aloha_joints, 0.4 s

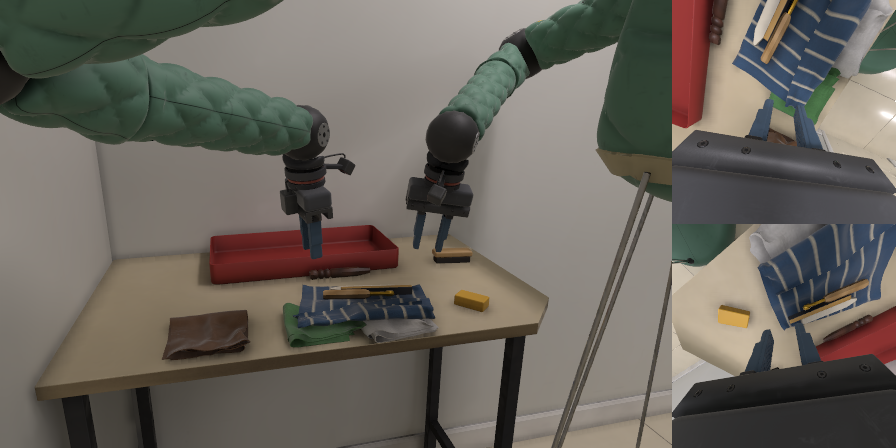R joints 79 24 -116 129 50 -80 -22, 480 13 133, 22 -4 -98, 69 71 13, 32. L joints 61 58 -90 124 61 -70 -38, 584 211 142, 8 -14 -99, -95 30 -12, 30. Torso joints 866. Base. Camera -55 697 417, 73 -62 -28, -65 -76 0
[1.073, 1.009, -1.566, 2.168, 1.073, -1.219, -0.668, 0.27, 1.371, 0.427, -2.029, 2.243, 0.872, -1.399, -0.380, 0.29, 0.866, 0.000, 0.000, 0.000]

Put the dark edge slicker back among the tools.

[1.073, 1.008, -1.566, 2.168, 1.073, -1.220, -0.668, 0.27, 1.342, 0.452, -1.993, 2.204, 0.879, -1.399, -0.286, 0.29, 0.866, 0.000, 0.000, 0.000]
